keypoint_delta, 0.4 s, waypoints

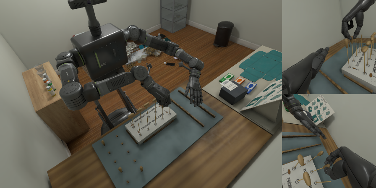R 48 681 566, 3 100 -7, 94 -5 -34, 6, tips 15 35 124, 24 54 125, 6 58 125, -10 43 56, -22 42 50. L 194 762 657, -42 84 -35, -11 34 93, 29, tips 56 -104 74, 27 -143 97, 4 -153 102, -18 -145 97, -40 -123 85. Base. Camera 878, -7 72 69, 100 10 0

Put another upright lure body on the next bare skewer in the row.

R500500500496500501504500498t500499500i500502500m500502500r500499500l501500500 L500500500501499496500502504t500500501i500500500m500501500r500500500l500501500 B500500500
